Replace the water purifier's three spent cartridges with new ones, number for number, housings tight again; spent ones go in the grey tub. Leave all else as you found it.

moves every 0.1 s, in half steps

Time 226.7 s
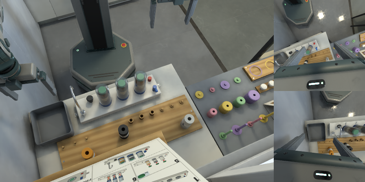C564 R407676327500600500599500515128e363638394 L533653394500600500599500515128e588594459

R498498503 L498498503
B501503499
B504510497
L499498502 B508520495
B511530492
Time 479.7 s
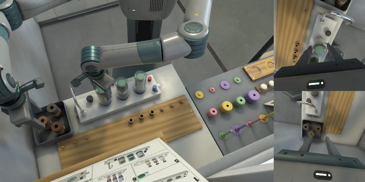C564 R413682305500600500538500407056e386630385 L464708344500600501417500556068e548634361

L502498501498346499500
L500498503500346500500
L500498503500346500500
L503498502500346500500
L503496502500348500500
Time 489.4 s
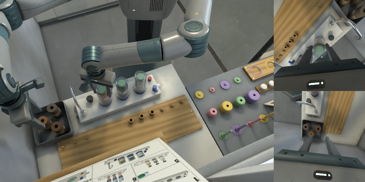C564 R413682305500600500538500407056e386630385 L464709345500600500407500537057e548633361

L499498502500654500500
L499498502500654500500
L499498502500654500500
L499498502500654500500
L498498503500654500500
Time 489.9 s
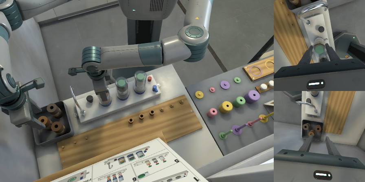C564 R413682305500600500538500407056e386630385 L464709344500600500485500599057e548638360

L498498503500654500500
L498498503500654500500
L498498503500654500500
L498498503500654500500
L498498506500654500500
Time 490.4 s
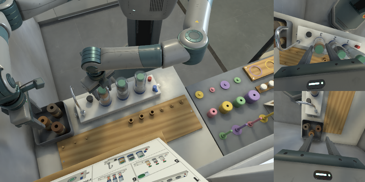C564 R413682305500600500538500407056e386630385 L464709344500600500578500563057e548641359

L498498506500654500500
L498498506500654500500
L498498506500654500500
L500498507500654500500
L501498506500654500500
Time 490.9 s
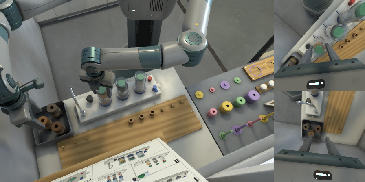C564 R412682305500600500538500407056e386630385 L464709344500600500594500465057e548643359

L501498506500654500500
L501498506500646500500
L501498506500608500500
hold
L502498504500526500500
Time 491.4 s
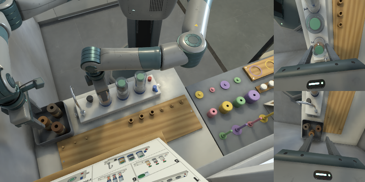C564 R412682305500600500538500407056e386630385 L464710344500600500535500406057e548645359

hold
hold
hold
L502498504500462500510
L502498504500424500500
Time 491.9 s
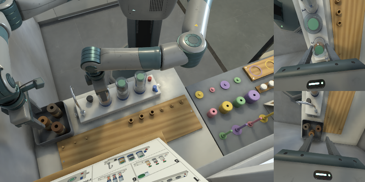C564 R413682305500600500538500407056e386630385 L464710344500600500534500406064e548645359

L502496504500390500500
L503496502500376500500
L503498502500372500500
L502498501500372500500
L502498501500372500500
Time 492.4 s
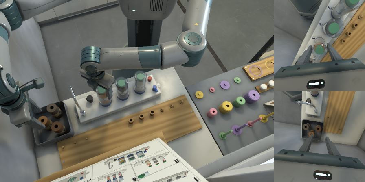C564 R413682305500600500538500407056e386630385 L464710345501600500591499458067e548644359

L502498501500372500500
L503498502500372500500
L503498502499372502500
L503498502499372502500e499486502
L502498501499378502500
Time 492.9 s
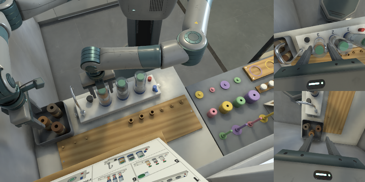C564 R413682305500600500538500407056e386630385 L464710345500600500590500543067e548642359

L502496501500410500500
hold
hold
L503498502500494500479
hold
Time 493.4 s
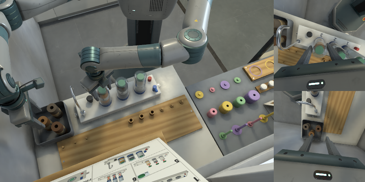C564 R413682305500600500538500407056e386631385 L464709345501600500567499574058e548640359

L502498501
hold
L502498501500506500500
L502498501500534500500
L502498501500570500500
L502498501500596500500
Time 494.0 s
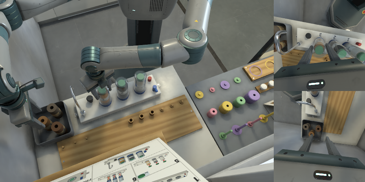C564 R413682305500600500538500407056e386631385 L464709345500600500581500559057e548640359

L502500501500610500500
L502500501500614500500
L502500501500616500500
L502500501500618500500
L500500500500616500500
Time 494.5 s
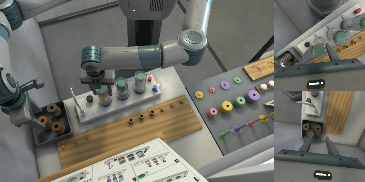C564 R413682305500600500538500407056e386631385 L464710345500600500599500487057e548642359

L499500502500606500500
L499498502500594500500
L499498502500586500500
L499498502500578500500
L499498502500558500500
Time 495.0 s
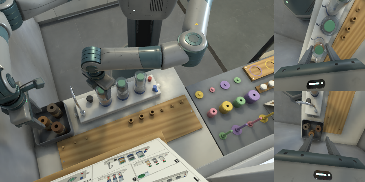C564 R413682305500600500538500407056e386631385 L464710344500600500576500435057e548644359

hold
hold
hold
hold
hold
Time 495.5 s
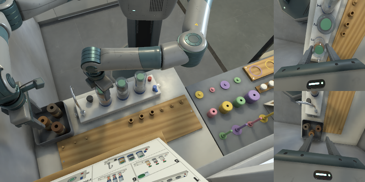C564 R413682305500600500538500407056e386631385 L464710344500600500569500428058e548644359

L502498504500506500514
hold
L502498504
hold
L503484502
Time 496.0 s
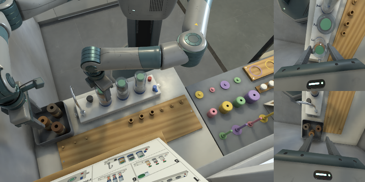C564 R412682305500600500538500407056e386630385 L464710345500600500567500426072e548644359

L503458502
L507424508500500500503
L513398520
L524392541500500500508
L539404570
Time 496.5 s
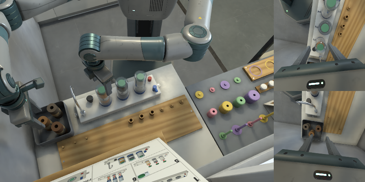C564 R412682305500600500538500407056e386630385 L466694348500600500567500426081e549636360

L552422593500500500508
L561436607
L565444613501500498507
L565448616
L561454607501500498504
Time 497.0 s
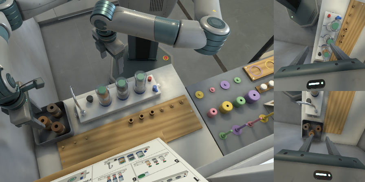C564 R413682305500600500538500407056e386631385 L477682368500600499567499426100e559627360

L552460593e535466504
L540472569
hold
L513492520
L504496508503500500500
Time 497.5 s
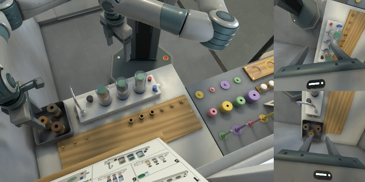C564 R413682305500600500538500407056e386630385 L482678379500600499567499426100e564622360

L504498505
hold
hold
hold
hold
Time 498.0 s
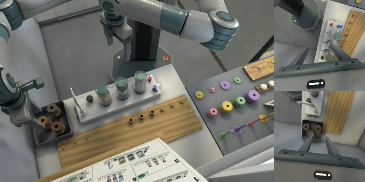C564 R413682305500600500538500407056e386630385 L483678379500600500567500426100e564622360

L502498501
hold
hold
hold
hold
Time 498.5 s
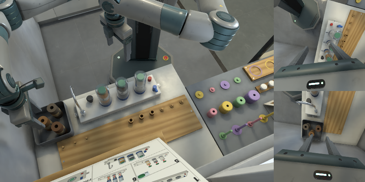C564 R413682305500600500538500407056e386630385 L483678379500600500567500426100e564622360

done
